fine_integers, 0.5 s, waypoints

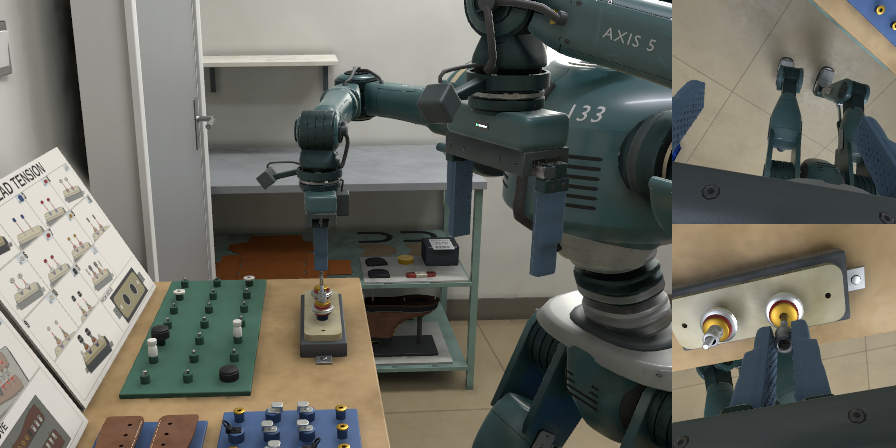R 302 -299 107, 0 0 -100, -40 -92 0, 13. L 359 211 301, 0 0 -100, 0 -100 0, 110. Base. Camera 772 729 518, -42 -86 -30, -90 44 -1
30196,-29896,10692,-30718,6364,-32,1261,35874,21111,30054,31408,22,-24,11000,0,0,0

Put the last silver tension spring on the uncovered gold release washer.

30185,-29860,8459,-30710,6357,-51,901,35882,21112,30049,31408,21,-26,11000,-7,-21,-3
